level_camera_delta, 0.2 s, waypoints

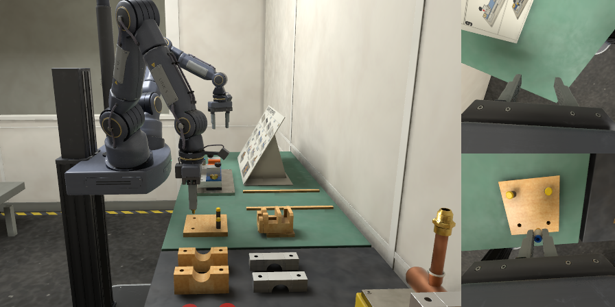R -104 371 941, 0 100 0, 4 0 -100, 15. L -50 287 1750, 1 100 0, -91 0 -41, 60. Base. Camera 449, 0 24 97, 100 0 0

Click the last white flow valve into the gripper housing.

R500493555500500500485 L500500500 B500500500
